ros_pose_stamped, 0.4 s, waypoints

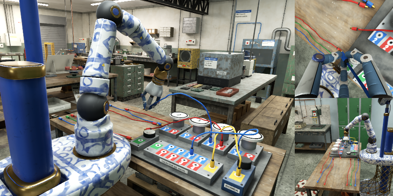R 422 48 1032, -1 39 -92, 3 -92 -39, 10, tips 0 -13 144, 11 5 145, -11 7 145. Base. Camera -371 -610 1363, 74 62 -26, 64 -76 3
pose: {position: {x: 0.4225, y: 0.0485, z: 1.0322}, orientation: {x: -0.980, y: -0.016, z: -0.001, w: 0.199}}
gripper: {position: 0.0097}
thumb: {thumb_x: 0.0000, thumb_y: -0.0135, thumb_z: 0.1438}
index: {index_x: 0.0106, index_y: 0.0055, index_z: 0.1448}
middle: {middle_x: -0.0114, middle_y: 0.0067, middle_z: 0.1454}
base: {forward: 0.0000, left: 0.0000, turn_left: 0.000}

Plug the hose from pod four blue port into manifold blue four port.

pose: {position: {x: 0.3637, y: -0.0126, z: 1.0496}, orientation: {x: -0.957, y: -0.192, z: 0.057, w: 0.208}}
gripper: {position: 0.0089}
thumb: {thumb_x: 0.0000, thumb_y: -0.0010, thumb_z: 0.1368}
index: {index_x: -0.0181, index_y: -0.0029, index_z: 0.1248}
middle: {middle_x: 0.0176, middle_y: -0.0063, middle_z: 0.1234}
